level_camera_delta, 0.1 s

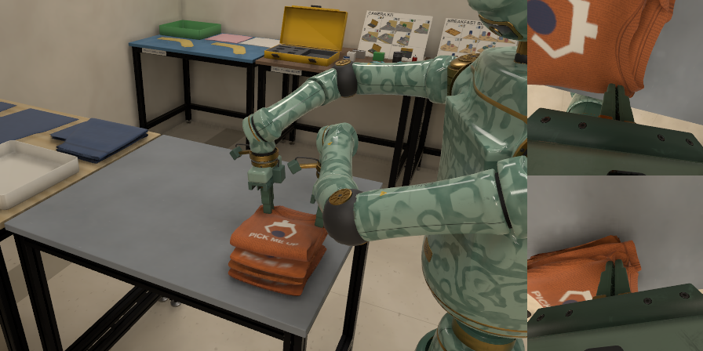R 29 599 999, 10 99 -4, 36 0 93, 3. L 152 601 946, -9 100 4, 36 0 93, 2. Base. Camera 686, 1 45 89, 100 -3 0

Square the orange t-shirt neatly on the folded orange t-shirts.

R501501502500500500510 L500500501500500500510 B500500500
